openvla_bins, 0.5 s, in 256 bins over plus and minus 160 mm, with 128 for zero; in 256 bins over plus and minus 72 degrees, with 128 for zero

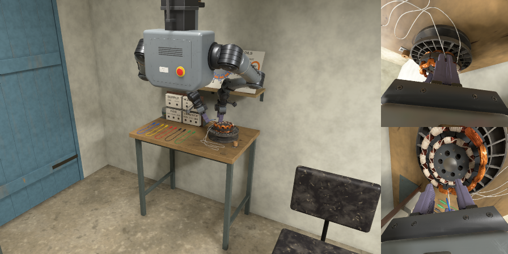R 208 -62 2083, -5 75 66, 11 66 -74, 44. L 119 -47 2085, 48 80 36, -6 -38 93, 3. Base. Camera 869, 0 -93 -37

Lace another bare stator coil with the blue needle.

136 134 121 128 111 120 119 46 122 121 134 125 133 0 128 128 128
